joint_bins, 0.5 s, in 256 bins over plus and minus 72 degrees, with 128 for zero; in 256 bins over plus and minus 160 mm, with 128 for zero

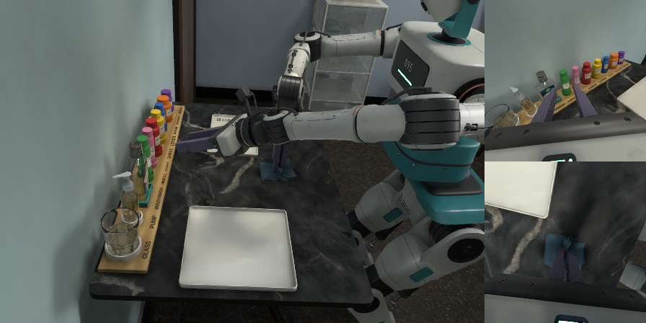R joints 80 13 -90 90 80 -88 -16, 438 -7 16, 0 0 -100, -100 -6 0, 7. L joints 111 39 -129 95 24 -16 -90, 692 129 177, 78 -43 -45, -48 -88 0, 44. Torso joints 266. Base. Camera 609 981 710, -5 -82 -56, -100 2 7

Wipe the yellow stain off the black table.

131 100 128 103 131 127 131 10 128 128 128 128 128 128 128 87 128 128 128 128
